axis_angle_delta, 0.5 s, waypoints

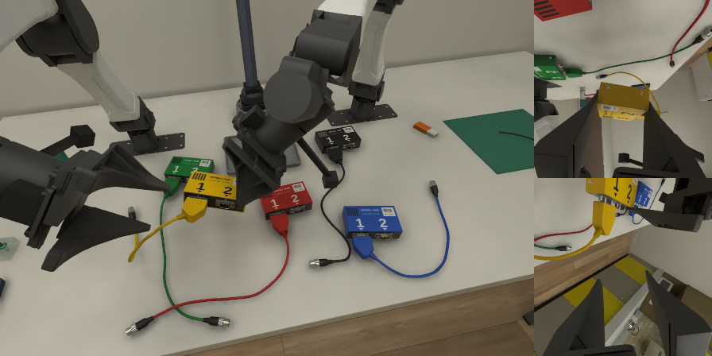R 460 -191 217, 21 79 -57, -39 61 70, 56. L 383 -70 128, -2 -77 -64, 94 -23 24, 60. Camera 706 -84 499, -67 11 -73, 19 98 -3

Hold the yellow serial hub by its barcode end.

right position: 0.0 0.0 0.0; rotation: 0.21 0.79 -0.58 0.1; gripper: 5.6
left position: 0.8 0.5 1.2; rotation: -0.32 -0.44 -0.84 20.6; gripper: 5.0
